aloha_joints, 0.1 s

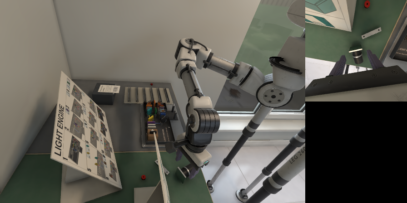R joints 23 100 -96 129 93 -79 65, 524 243 880, 1 0 -100, 65 -76 0, 64. Torso joints 629. Base. Camera 636 575 1389, 8 -80 -60, -98 -17 10
[0.409, 1.745, -1.674, 2.259, 1.631, -1.381, 1.130, 0.58, 0.629, 0.000, 0.000, 0.000]

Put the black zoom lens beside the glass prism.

[0.402, 1.732, -1.698, 2.254, 1.606, -1.371, 1.134, 0.58, 0.629, 0.000, 0.000, 0.000]
